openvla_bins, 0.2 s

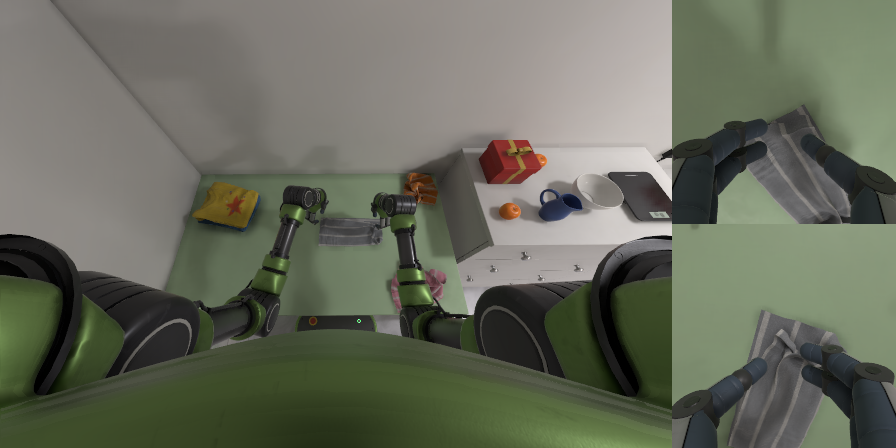R 172 -19 926, -1 43 90, 36 84 -40, 31, tips 0 -24 146, 12 23 147, -12 23 147. L -73 -36 925, 0 43 90, 61 -71 34, 30, tips 0 24 146, 12 -23 146, -12 -23 146. Base. Head 0 64. Camera 1683, 0 -43 -90

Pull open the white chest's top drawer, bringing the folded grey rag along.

132 127 126 128 127 126 62 128 128 128 128 128 128 128 128 128 121 126 124 128 130 131 61 128 128 128 128 128 128 128 128 128 128 128 128 128 128
